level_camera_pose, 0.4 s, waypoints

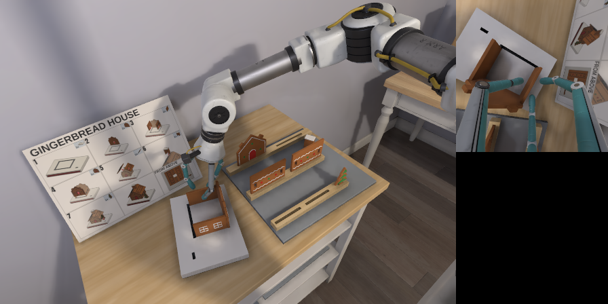R -131 615 500, -27 96 -4, -27 -4 96, 42, tips 0 -28 199, 23 14 199, -23 14 199. Base. Camera 691, -6 68 73, 100 9 0
R467654375473596496473496596042t500500500i500500500m500500500 B500500500

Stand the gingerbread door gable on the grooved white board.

R482631392504599509461493592046t500498500i502501500m498501500
